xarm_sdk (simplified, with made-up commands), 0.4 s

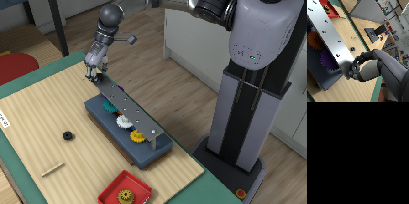R 411 -368 1009, -1 0 -100, 100 0 -1, 23, tips 13 22 104, 21 56 105, 5 58 105, -9 35 48. Base. Camera 928 239 1730, -54 -40 -74, -60 80 1
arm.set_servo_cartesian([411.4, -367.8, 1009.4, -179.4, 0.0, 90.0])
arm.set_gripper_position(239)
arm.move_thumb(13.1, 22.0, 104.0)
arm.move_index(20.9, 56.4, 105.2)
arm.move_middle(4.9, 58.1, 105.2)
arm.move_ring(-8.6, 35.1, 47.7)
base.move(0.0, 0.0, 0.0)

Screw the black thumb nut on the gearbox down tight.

arm.set_servo_cartesian([411.2, -368.6, 1009.4, -179.8, 0.1, 31.7])
arm.set_gripper_position(79)
arm.move_thumb(14.2, 33.0, 101.2)
arm.move_index(19.4, 48.7, 103.2)
arm.move_middle(4.4, 50.0, 102.6)
arm.move_ring(-8.6, 36.1, 46.9)
base.move(-0.2, -0.1, 0.0)
